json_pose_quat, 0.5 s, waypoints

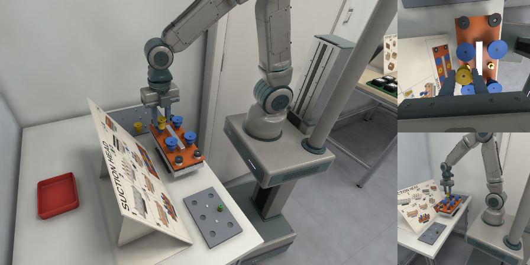R 473 -14 172, 0 0 -100, -99 -16 0, 31. Base. Camera 586 590 621, -30 -72 -63, -94 33 7
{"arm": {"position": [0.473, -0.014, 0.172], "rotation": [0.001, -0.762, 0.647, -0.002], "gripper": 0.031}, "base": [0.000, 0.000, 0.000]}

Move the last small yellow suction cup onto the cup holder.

{"arm": {"position": [0.537, -0.124, 0.173], "gripper": 0.000}}
